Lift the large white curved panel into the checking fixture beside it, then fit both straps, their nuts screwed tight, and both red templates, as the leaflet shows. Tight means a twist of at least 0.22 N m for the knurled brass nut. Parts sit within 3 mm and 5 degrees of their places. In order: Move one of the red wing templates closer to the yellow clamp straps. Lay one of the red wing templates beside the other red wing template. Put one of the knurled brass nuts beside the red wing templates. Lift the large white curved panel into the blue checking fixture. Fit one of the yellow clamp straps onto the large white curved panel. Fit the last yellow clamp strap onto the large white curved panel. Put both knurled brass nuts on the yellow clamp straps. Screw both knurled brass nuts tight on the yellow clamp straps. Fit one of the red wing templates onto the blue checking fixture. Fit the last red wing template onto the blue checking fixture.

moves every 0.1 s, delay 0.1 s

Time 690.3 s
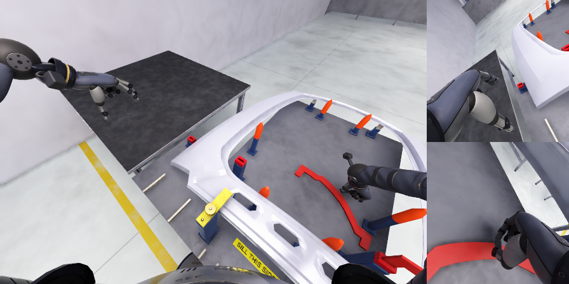C550 R657677320488599502599512489000t518541606i519551608m506544574r490541566l479540559e629566268 L431575353517598505436515425091t515506625i524400626m506399625r490460566l479461560e367553270 E500550

R487467504500490502500t503520486i504482486m500500497l501500497 L552490505501513484500t500490500i500511500m500511500
R480460505499484503500m500500497r499500497l501500498e512476477 L551490504502513484500t500493501i500504501m500502500r500500499l500500499e513509524
R476456506499480504500i504482486m500500497l501500498 L550490504503512483500t500499500i500501500r499500500l501500500e515510524
R474456507499480504500m500500497r500500497l500500498 L551491504503511483500t500495500i500506500m500506500r499500500e517514524
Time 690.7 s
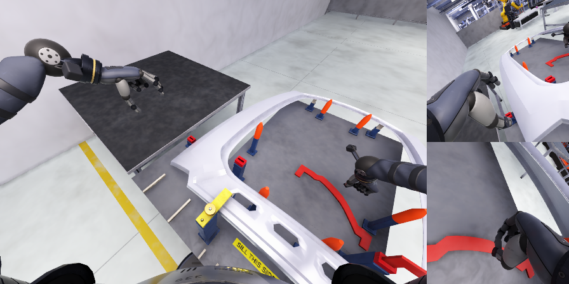C550 R650662322485599498599515507000t518541606i519550607m507544570r490540562l479540556e634557258 L455571355540592501428533439074t515497625i524408626m506408626r490460566l478461559e373557281 E500550

R473457507499480504500m500500497r500501497l500500498 L552491504504511484500t500491500i500509500m500512500r500500501
R473458507499479504500t503520485m500500497l500500498 L552491504505511484500t500490500i500510500m500512500
R475459507500480505500m500500497r500501497l500501498 L552491504506511483500t500491500i500510500m500512500
R475459507501480506500m500500497l500501498 L551491504506510483500t500492500i500510500m500512500e531526525
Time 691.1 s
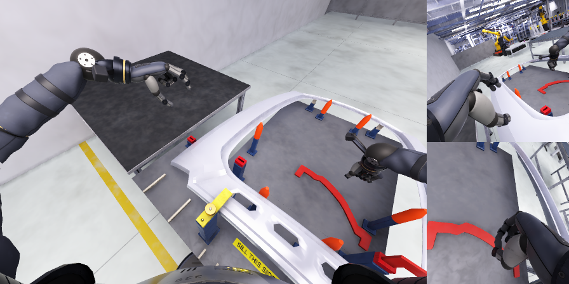C550 R639643325481598492591520537000t518541606i519550607m507544566r490541559l479540553e636553247 L478566356561579497429554454055t515489625i524418626m506419626r490460567l479461560e384567292 E500550

R474459507501480506500r500501498 L536494503504507488500t500491500i500511500m500506500e523517517
R474459507500480505500m500501498l500501499 L515498501t500491500i500507500m500506500
R474458507500480505500r499501499l500501499 Lt500496499i500505499m500504499r500500499
R474458507501480506500r499501499 Lm500502500
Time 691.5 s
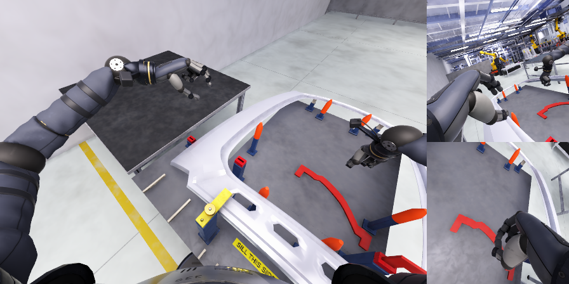C550 R627625328477596487574526562000t518541606i519550607m507544563r490542557l478541551e637551242 L491564357571570495434565463034t515478625i524430626m506429626r490460567l479461560e390571297 E500550

R474459507501481507500 Lt500494499i500504499m500503499
R474459507501481507500 Lt501483496i499508498m500507497r500500497l500500498
R475460507502481507500 Lt500501500i500499500m500501500r500500501l500501500
R475461507502481507500 Lt500504501m500497501r500500501l500500501
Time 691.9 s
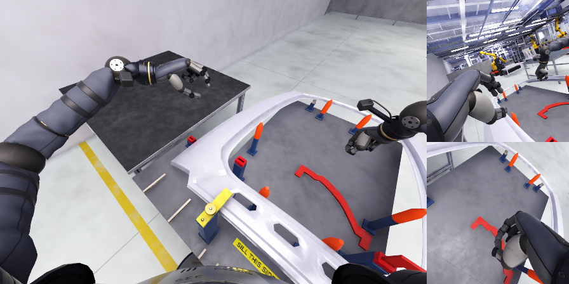C550 R616606331472594481550531581000t518541606i519550607m507545563r489543556l478542551e637550242 L491564357571570495434565463018t516468622i523436624m506435623r490460565l479461559e390571297 E500550

R474464507502481508500 Ll500500501
R472468508502481508500
R468474509502481508500
R465478510502481508500e496491517
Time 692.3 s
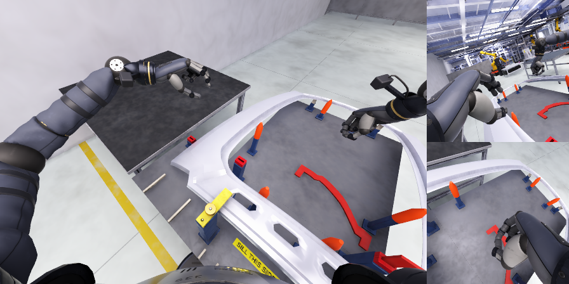C550 R604591335468592476521531593000t518541606i519550607m507545563r489543556l478542551e636548247 L491564357571570495434565463030t515476624i524431625m506430625r490460566l479461560e390571297 E500550

R460483511503482509500e496490518
R456487511504483510500
R453492512504483510500
R452495513504482510500
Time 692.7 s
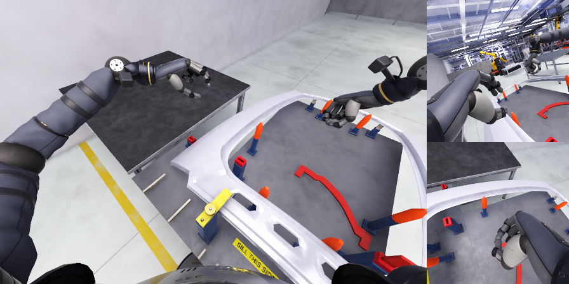C550 R586584339463588471491527596000t518541606i519550607m507545563r489543556l478542551e634544257 L491564357571570495434565463030t515476624i524431625m506430625r490460566l479461560e390571297 E500550

R451497513504482510500
R452498513504483509500
R452498512504483509500e486499531
R453498512504483510500e483498533
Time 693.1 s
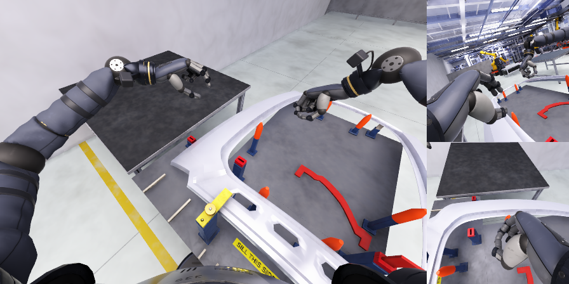C550 R564583345460585466462519591000t518541606i519550607m507545563r489543556l478542551e629543270 L491564357571570495434565463030t515476624i524431625m506430625r490460566l479461560e390571296 E500550

R453497512504483511500
R453498512505484511500
R452498512505484511500
R452498512506484512500
